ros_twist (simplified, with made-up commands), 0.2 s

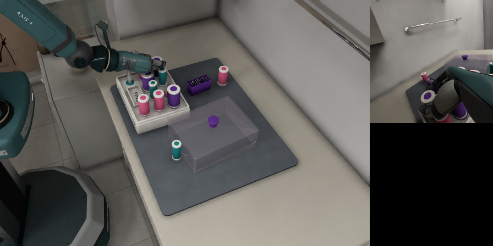R 552 100 114, 56 64 -52, 75 -66 0, 25, tips 15 19 124, 16 73 126, 6 45 63. Base. Camera 498 -725 773, 12 64 -76, 99 -17 1

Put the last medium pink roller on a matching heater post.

twist: {linear: {x: 0.000, y: 0.000, z: 0.000}, angular: {x: 0.00, y: 0.00, z: 0.00}}
gripper: {position: 0.025}
thumb: {thumb_x: 0.000, thumb_y: 0.000, thumb_z: 0.000}
index: {index_x: -0.001, index_y: 0.007, index_z: 0.000}
middle: {middle_x: 0.000, middle_y: -0.005, middle_z: 0.030}
cmd_vel: {linear: {x: 0.000, y: 0.000}, angular: {z: 0.00}}
